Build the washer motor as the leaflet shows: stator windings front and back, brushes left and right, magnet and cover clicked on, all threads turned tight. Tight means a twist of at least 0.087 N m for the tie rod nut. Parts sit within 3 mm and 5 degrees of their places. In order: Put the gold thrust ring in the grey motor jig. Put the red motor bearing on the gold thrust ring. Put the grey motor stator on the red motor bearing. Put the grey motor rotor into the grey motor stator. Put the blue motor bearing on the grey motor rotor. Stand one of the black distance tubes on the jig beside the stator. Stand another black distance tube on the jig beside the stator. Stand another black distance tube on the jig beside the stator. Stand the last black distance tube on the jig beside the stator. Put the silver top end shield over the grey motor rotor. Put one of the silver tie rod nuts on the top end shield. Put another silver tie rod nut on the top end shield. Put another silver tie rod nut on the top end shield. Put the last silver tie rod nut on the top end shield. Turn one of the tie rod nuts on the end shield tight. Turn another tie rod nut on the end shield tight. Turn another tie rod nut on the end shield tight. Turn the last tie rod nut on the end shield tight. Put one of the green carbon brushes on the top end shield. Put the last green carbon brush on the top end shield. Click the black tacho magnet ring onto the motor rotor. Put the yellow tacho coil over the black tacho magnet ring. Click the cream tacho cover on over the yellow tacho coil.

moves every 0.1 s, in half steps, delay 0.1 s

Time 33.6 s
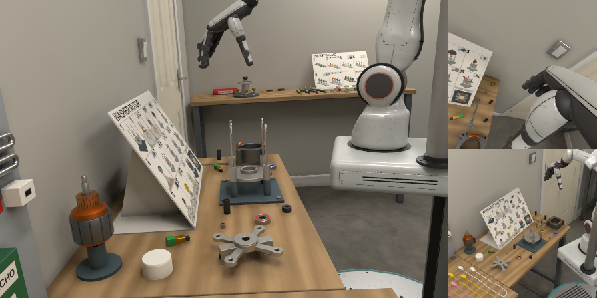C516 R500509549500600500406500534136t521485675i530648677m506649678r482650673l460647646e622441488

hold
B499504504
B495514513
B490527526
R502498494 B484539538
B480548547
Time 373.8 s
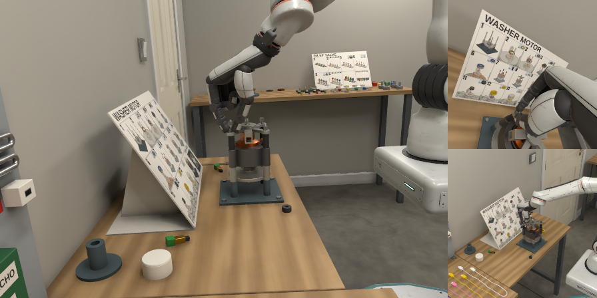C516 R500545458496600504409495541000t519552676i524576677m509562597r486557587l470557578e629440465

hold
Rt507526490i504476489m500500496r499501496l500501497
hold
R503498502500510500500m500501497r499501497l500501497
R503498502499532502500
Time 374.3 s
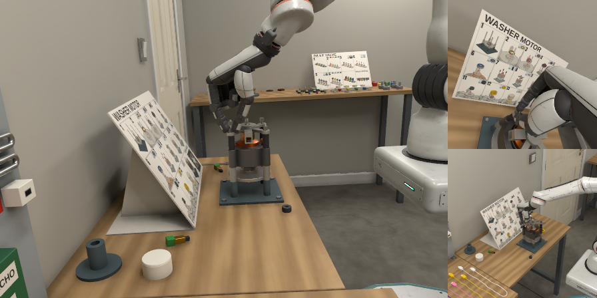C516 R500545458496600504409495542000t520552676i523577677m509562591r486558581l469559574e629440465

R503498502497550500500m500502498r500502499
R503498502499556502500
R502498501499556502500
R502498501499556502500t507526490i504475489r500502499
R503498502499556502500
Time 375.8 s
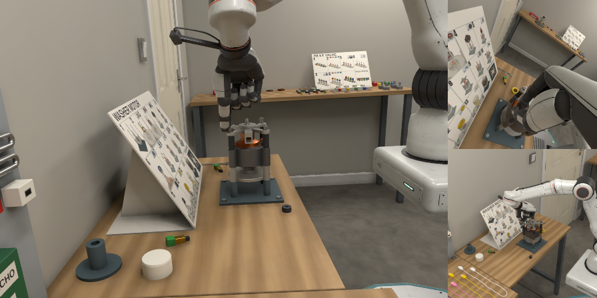C516 R500544459495600504515497599000t532563673i526572676m509564589r486561579l469559572e598449453

Rt494514494i502480490r499500500l500500501
Rt492503498i501491495m500498505r499499502l501498503
Rt490489503i498506500m500499508r500497509l501497508
Rt489482504i496512501m500497512l501497510
Rt488482505m499499510l501499508
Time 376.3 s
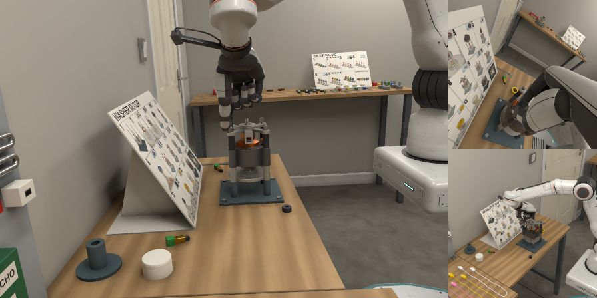C516 R500544459495600504515497599000t533563672i524577677m509563596r486559585l469556578e598449453

Rt488484504i498508502m499500507r500500503l501500505
Ri499503501m500500503r500500503
Rt499499500m500500502r500500503
R502498501500500500500t502502500r500500503
Rr500499502
Rr500499502
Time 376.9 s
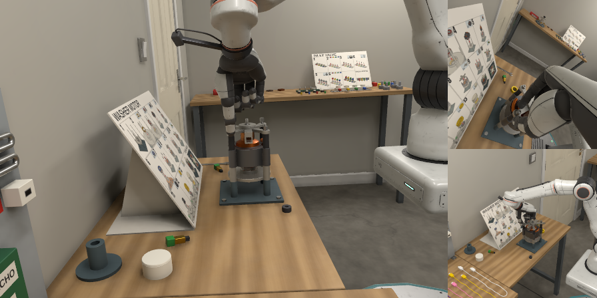C516 R501545458496600504515497599007t521545677i522587679m509561605r486558592l470556585e598449453

R500498503500490500500
R500496503501462498500
R502496501502440497500
R503496502502432497500
R502498501503434500500
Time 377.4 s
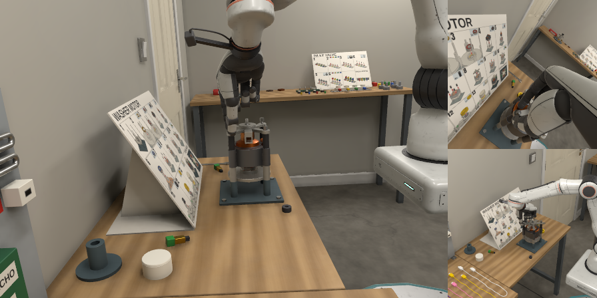C516 R501545458497600504483496599007t522546677i522587679m509561605r486557594l470556585e604446455

R502496501503432500500
R502496501501432498500
R502498501501432498500
R503498502502442501500
R503498502500470503500
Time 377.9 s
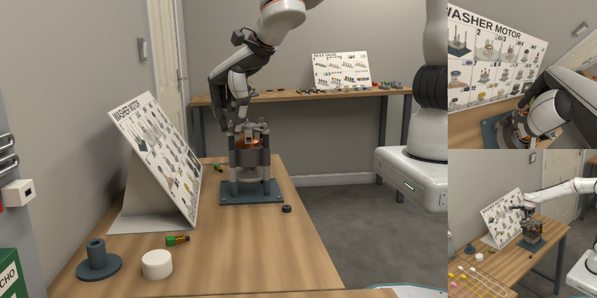C516 R500545458497600504428495570007t522546677i522587679m509561605r486557594l470556585e620441461

R502498501
hold
R502498501500500500500
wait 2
Rt500506500i501494500
hold
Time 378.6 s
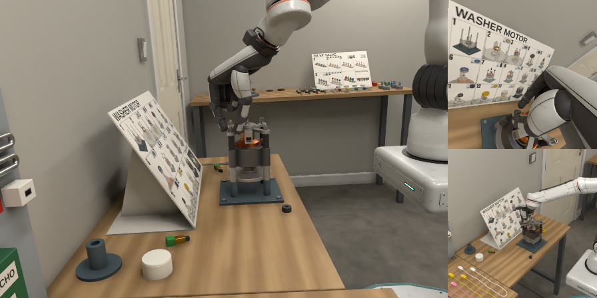C516 R500545458496600504423495564006t522546677i522587679m509561605r486557594l470556585e624440463

Rt500507499i501493499
Rt500501499i501493500
hold
Rt501509498i501494498m500500499r500500499l500500499
Rt501510498i501494497m500500497r500500497l500500498
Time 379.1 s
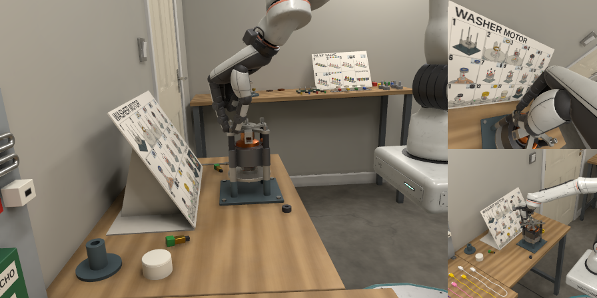C516 R500544458496600504423495564000t521550677i523578679m509562605r486557594l470556585e624440463

Rt501512497i501492496m500500496r500500496l500500497
Rt501512497i501490497m500500495r500500496l501501496
Rt501512497i502489497m500500496r500501496
Rt501513496i502488496m500500496r500501496l501501497
Rt501514496i502487495m500500496r500501496l500501497
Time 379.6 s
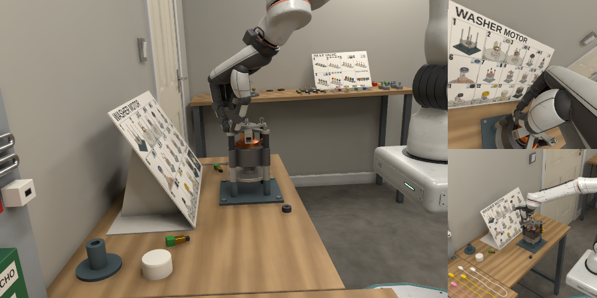C516 R501544458496600504423495564000t521552677i524579679m509562599r486558588l470557580e624440463

Rt501515496i502486495m500500496l500501497
Rt501516495i502485495m500501496r499501497l500501497
R502500501499516502500t501517494i502485494m500501496r499501497l500501497
R502500501498538503500t502518494i503484494m500501497
R500500503499550502500t502518494i503483493m500501497r500502498l500500498
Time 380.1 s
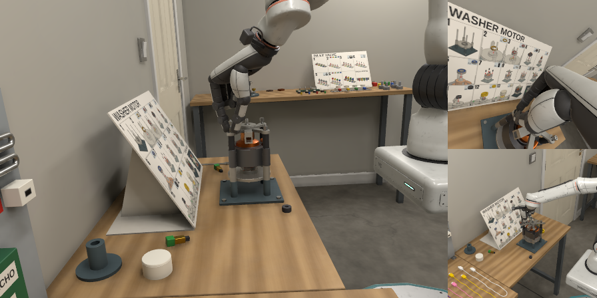C516 R501544458496600503429495570000t520553677i523578678m509563593r486559583l469559575e623441463

R500500503499552502500t503519494i503482493r500502498
R502500501499552502500t504521493i502481492
R502500501497550500500t506521493i503480492
R503500502497550500500t507523492
R503500502499552502500t509524492i504479492m500499501
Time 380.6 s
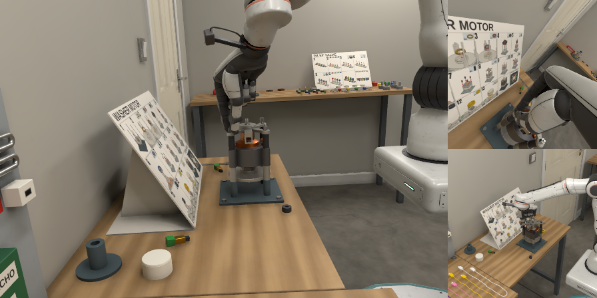C516 R500545458496600503470496595000t517553676i523578678m509564591r486561581l469558573e611443458

R502500501500552500500i503478491
R502500501498550499500t510525491i503477490
R502500501497532500500t511526491i504476490m500500499
R504500501498514499500t513528490
hold
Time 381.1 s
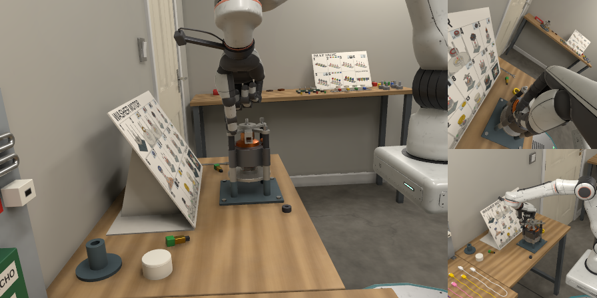C516 R501545458496600504509497600000t515553676i524578678m509563591r486561581l469558573e599448453

Rt513529489i503473488m500501499r500500499l501501499
Rt511525491i502476490l500501499
Rt504510497i499489496m500500499l501500500
Rt499499500i497501500m500499501r500500501l500499501
Rt501498500i500501500m500499501
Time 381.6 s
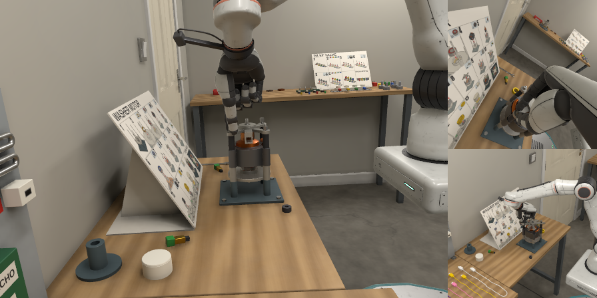C516 R501545458496600504510497599000t514554676i525578678m509564590r486561580l469559573e599448453

Rt501498500i500502500
Rt501498500i500502500
Rt502496500i500504500m500500501
Rt504493500i498507499m500500503r500500504l501498504
Rt505495500m500499510r500500506l502497505
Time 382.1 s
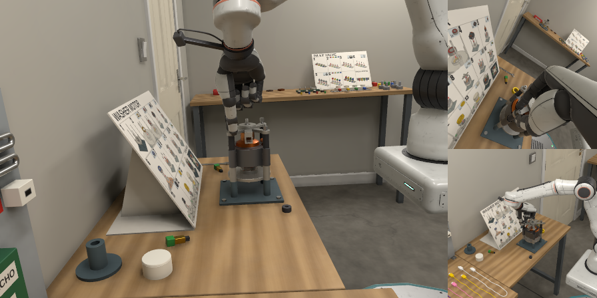C516 R501545458497600503510497599002t516549676i525583678m509563591r486560581l468558574e599448453

Rt504498501i498503500r500500506l501498507
Rm500501506r500496506l501499505
Rm500500503r500497505l500501504
Rt501501500m500500503r500498505l501500503
hold
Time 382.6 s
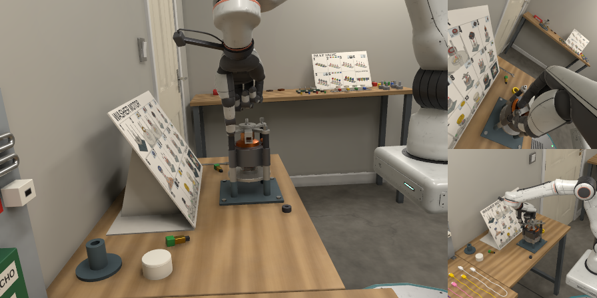C516 R501545458497600503510497599007t520546677i523587678m509562602r486557591l469556582e599448453

Rm500500503l501500502
Rl500500501
hold
R502490501
R502474501
R503462502500498500500
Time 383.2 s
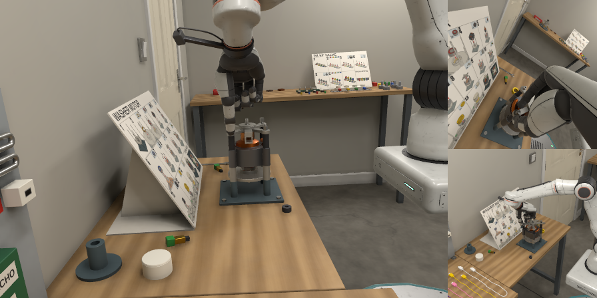C516 R501544458497600503510497599007t521546677i522587678m509562605r486557594l470555585e599448453

R508466506500492497500
R513476512499484494500
R519482519498476489500
R522486524498472486500
R523488529501470486500
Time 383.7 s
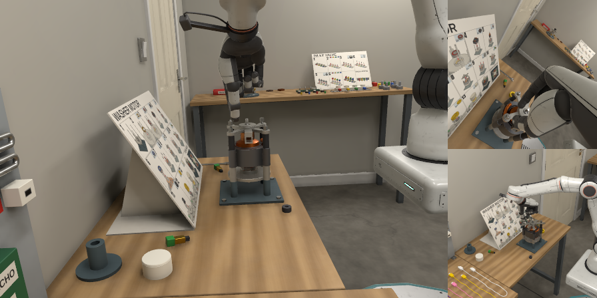C516 R504536461503600502495498600007t521546677i522587678m509562605r486557594l470555585e604446456

R522490531502470487500
R526492529502468487500
R527496527502468487500
R528498526504468485500
R529502524505470486500
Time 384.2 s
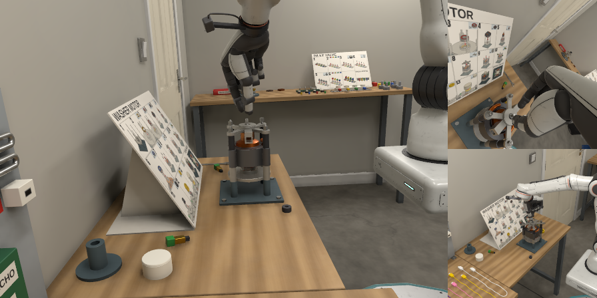C516 R511535469515599506465499594007t521546677i522587678m509562605r486557594l470555585e614442460

R529502524505470486500
R530504527507468488500
R528506526507468488500
R527508520507472490500
R523510517506478492500
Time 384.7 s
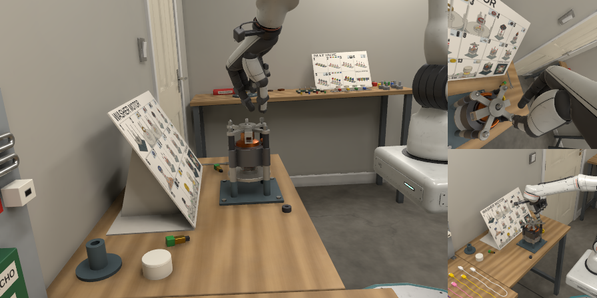C516 R519536476524596518438501579007t521546677i522587678m509562605r486557594l470555585e623441463

R516514512505484494500
R508526506
R503534502
R502532501
R502518501
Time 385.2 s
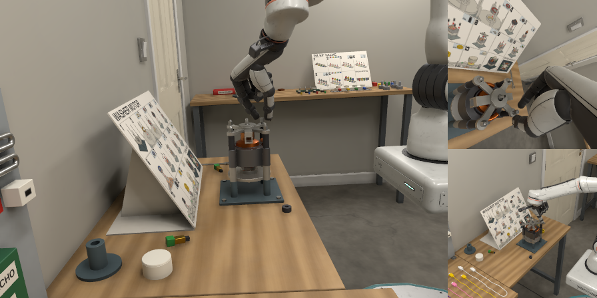C516 R522543478525594523431501572007t521546677i522587678m509562605r486557594l470555585e626440464

R502506501
hold
hold
R500498520
R495498534
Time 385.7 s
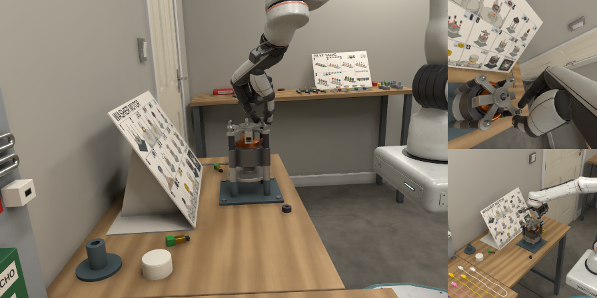C516 R521544478525594523431501572007t521546677i522587678m509562605r486557594l470555585e625440464

R478500513500498503500
R465498479
R492498457502500501500t504507499
R527498453t507510498
R552500484
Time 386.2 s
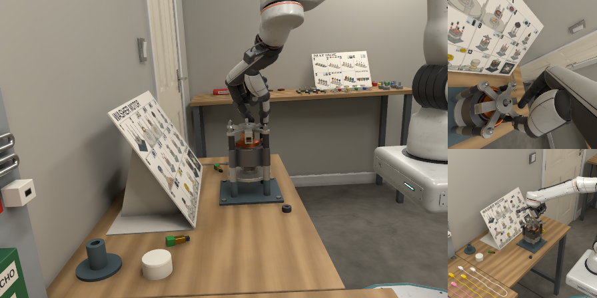C516 R519545476525594524431500572007t521546677i522587678m509562605r486557594l470555585e622441463

R547498520t501500500
R512500544t499498501i499495499
R473500547i500492498
R449500519i500497499
R456500482i500499500
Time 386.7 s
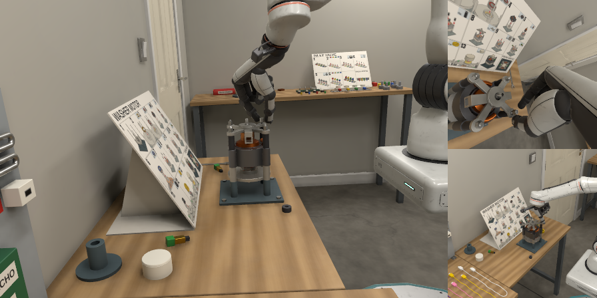C516 R521544482525594523431500572008t520544677i522586678m509562605r486557594l470555585e627440464

R492498457t505506499i500501501
R529496454t508511498
R552498484t503505499
R547500520t500500499
R514502545t499499500i500496499
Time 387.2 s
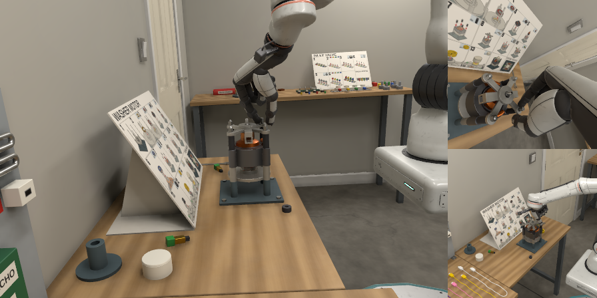C516 R523544475523594524430499572008t523548677i522593680m509562605r486557594l470555585e626440463

R474502548i500492497
R449500519i500498499
R456500482
R491498458
R529496454t507511498i500501500
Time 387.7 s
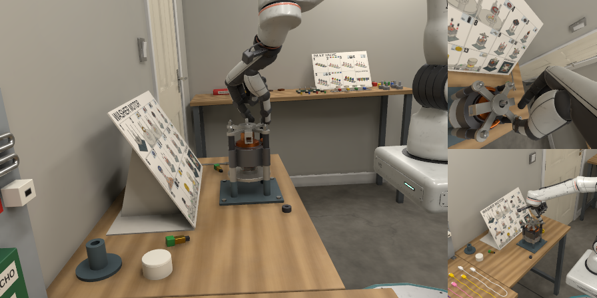C516 R517545479525594523431501572013t518539678i522586678m509562605r486557594l470555585e622441463

R552498484t503505499
R547500520t500501500
R514502545
R476502549t499499500i500493499
R450498520
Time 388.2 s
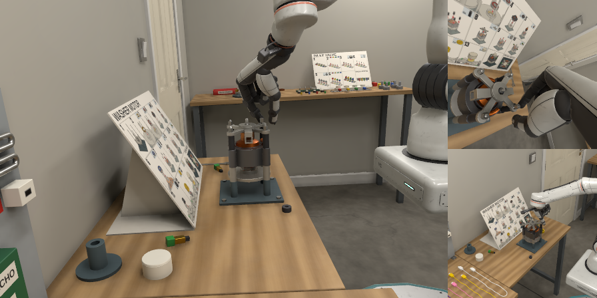C516 R524544480524594523431500572006t522547677i522587678m509562605r486557594l470555585e629440464

R456500482
R489498457i499500500
R527496453t507510499i500501500
R552498486
R548500523t500501500
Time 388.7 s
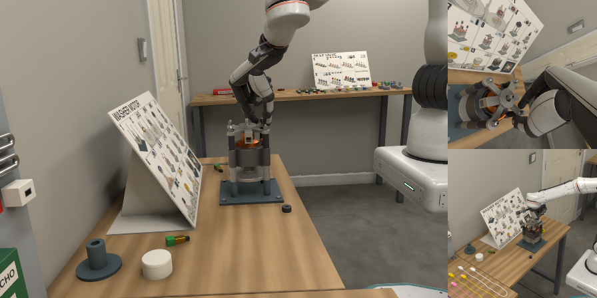C516 R522544474524594524431499572006t522547677i522587678m509562605r486557594l470555585e624440463

R513502547t499499500
R473502547i500493498
R450500518
R456500482i500499500
R491498458
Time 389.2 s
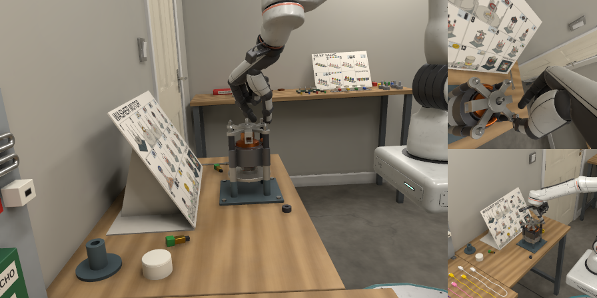C516 R519545481525594523431501572013t514539677i522586677m509562605r486557594l470555585e624440464

R529496454t508510499
R552498484t503504499
R547500520t501501500
R514502548t499499500
R476502549i500492498
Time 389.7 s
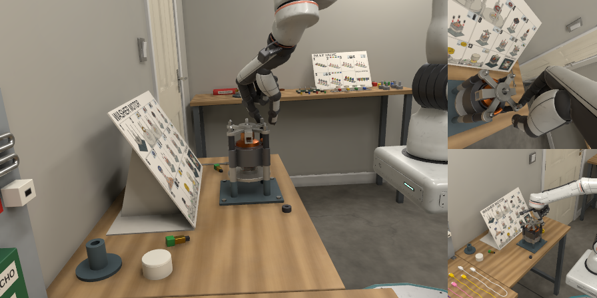C516 R525545477524594524431499572008t522547676i522590679m509562605r486557594l470555585e628440464

R450498518
R454500481i499500500
R491498458i500501500
R529498454t507510498
R552498486t502504499
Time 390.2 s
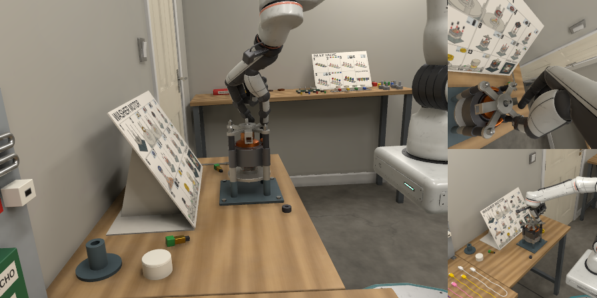C516 R519545476525594524431500572008t521545677i522586678m509562605r486557594l470555585e622441463

R549498521t501501500
R513502547t499499501
R474502548i500492499
R450500518i500498500
R456500482
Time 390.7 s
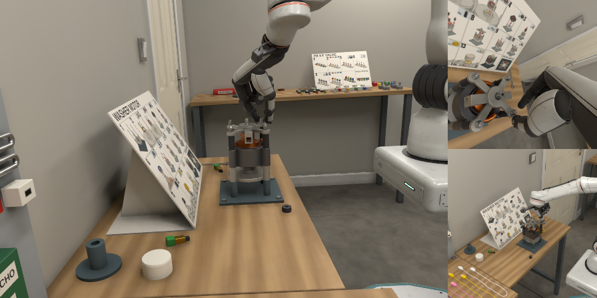C516 R521544482525594523431500572008t520545677i522586678m509562605r486557594l470555585e627440464

R489498457t505505499
R527496453t509510498
R552498484t503505499
R549500521t500501500
R514502548t499499500
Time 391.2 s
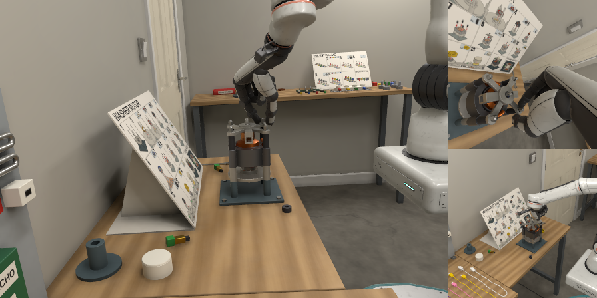C516 R523544475523594524430499572008t522548676i523592679m509562605r486557594l470555585e626440463

R474500548i500492498
R450498518i500498499
R456500482
R491498458i500501500
R529498454t507510499i500501501
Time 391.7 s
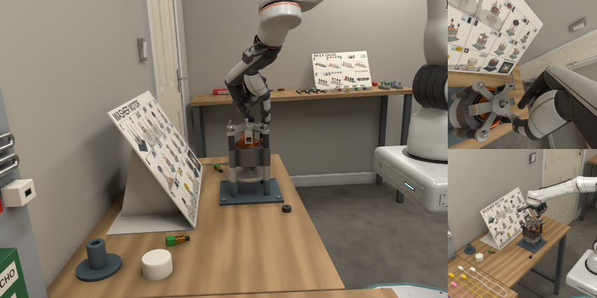C516 R517545479525594523431501572013t518540677i522585677m509562605r486557594l470555585e622441463

R552500484t502504500
R546500522t500501500
R514502548t499499500
R476502549i500492498
R450498518
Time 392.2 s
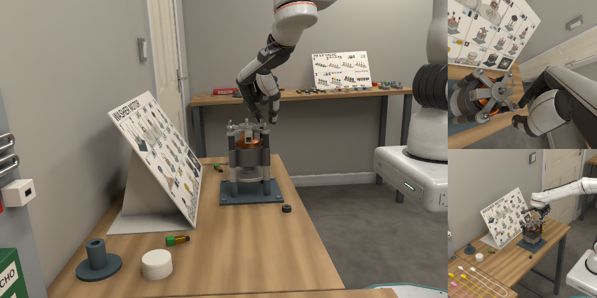C516 R524544480524594523431500572007t522547677i522587679m509562605r486557594l470555585e629440464

R454500481i499500500
R489498457i500501500
R529496454t507510498
R554498485t502505499
R549500521t500501500
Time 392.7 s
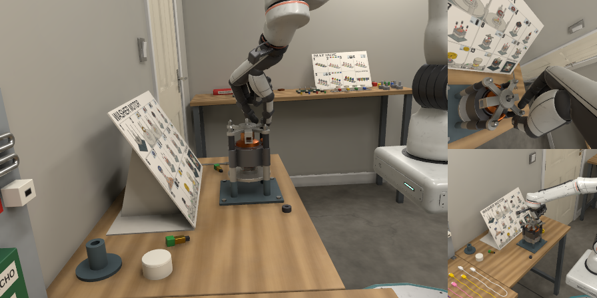C516 R522544474524594524431499572006t522547676i522586678m509562605r486557594l470555585e624440463

R514502548
R475502551i500492498
R450500518i500498500
R453500483
R491498458
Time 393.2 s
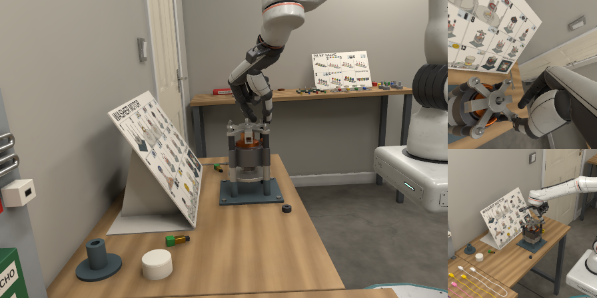C516 R519545481525594523431501572013t514540677i522586678m509562605r486557594l470555585e624440464

R529496454t509510499
R552498484t503504499
R550500517t500501500
R538504523t499499500
Ri500491498
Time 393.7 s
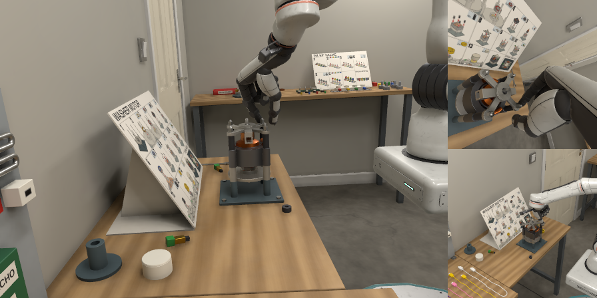C516 R526544477524594524431499572008t522547677i522592680m509562605r486557594l470555585e629440464

Ri500494498
hold
Ri500496499
R490498510i500496499
R468498533
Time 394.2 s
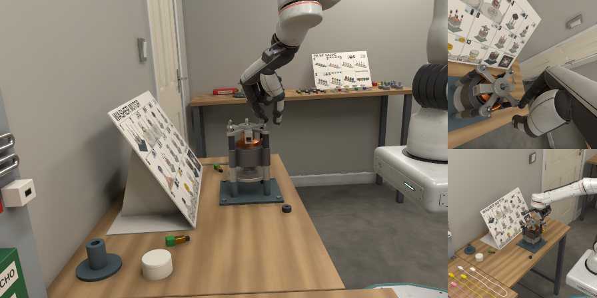C516 R527545477524594523431500572006t522546677i522586678m509562605r486557594l470555585e630440465

R451498533
R448500504i500502501
R469498472
R506496452t506508499i499502501
R540498463t505510498
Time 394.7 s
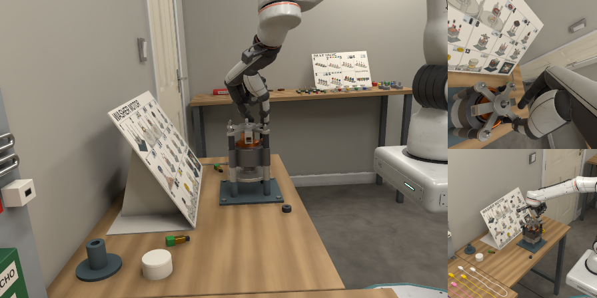C516 R518544477525594523431500572009t520543677i522585678m509562605r486557594l470555585e622441463

R556500499t501502500i500501500
R535500533
R499502552i500493498
R460498537t499499500i500495498
R449498502i500499500
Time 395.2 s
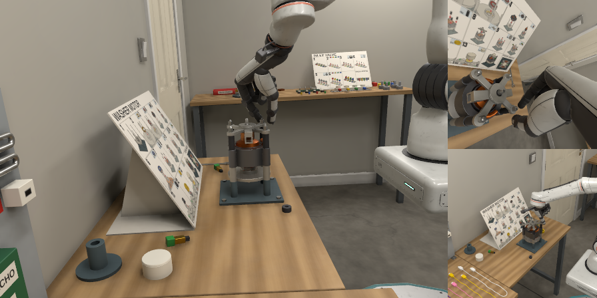C516 R523544481524594523431500572006t522547677i522586678m509562605r486557594l470555585e628440464

R467500471
R506498452t507508499
R540498463t507510498
R554498500t502503500
R533498532t500499500
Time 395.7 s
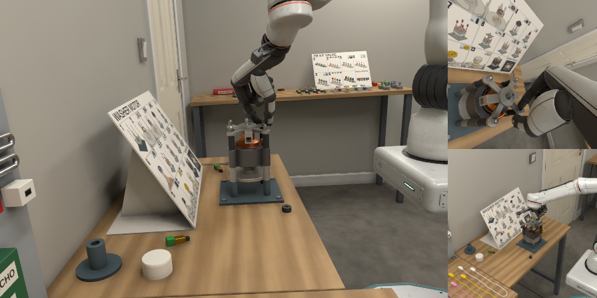C516 R522544474524594524430499572007t522548676i522590679m509562605r486557594l470555585e625440463

R498502550i500493498
R461500539t499499500i500494498
R448500504i500499500
R467500471i500501500
R506496452t507507499
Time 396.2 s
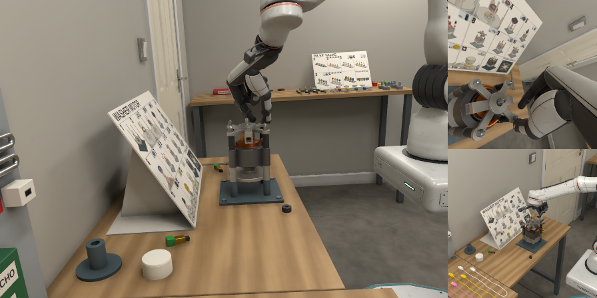C516 R518545480525594523431501572014t514538678i522586678m509562605r486557594l470555585e623441463

R540496463t507510498
R555500496t502503499
R535500531t499500500
R498502550i500493499
R461498539i500494499
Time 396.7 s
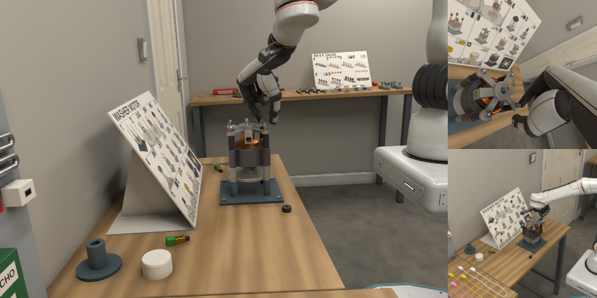C516 R525545478524594524431500572007t522547676i522588678m509562605r486557594l470555585e629440464

R448498504i500499500
R467500471t501501500
R507498453t506508499
R540498463t506510498
R556500499t501502499
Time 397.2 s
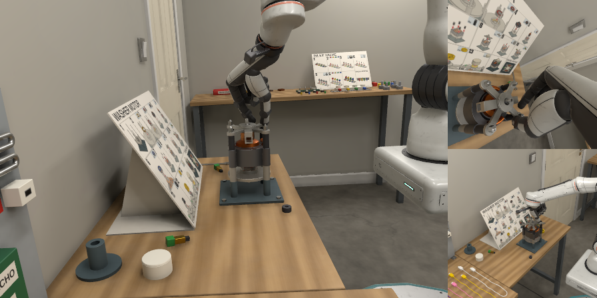C516 R520545475525594524431500572007t521546677i522586678m509562605r486557594l470555585e622441463

R535500533
R498502550i500493498
R460498537t499499501i500495499
R447498501i500499500
R468498469
